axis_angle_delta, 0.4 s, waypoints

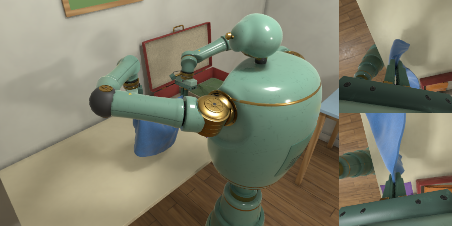R 443 -48 324, -1 20 -98, 100 4 -1, 3. L 435 259 408, 0 1 -100, 86 -51 -1, 5. Base. Camera -373 741 1037, 63 -53 -57, -67 -74 -4

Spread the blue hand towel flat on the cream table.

right position: -0.4 -0.9 1.6; rotation: -0.99 -0.07 -0.15 5.7; gripper: 0.0
left position: -0.4 0.4 -2.0; rotation: 0.00 0.01 1.00 12.1; gripper: 0.0
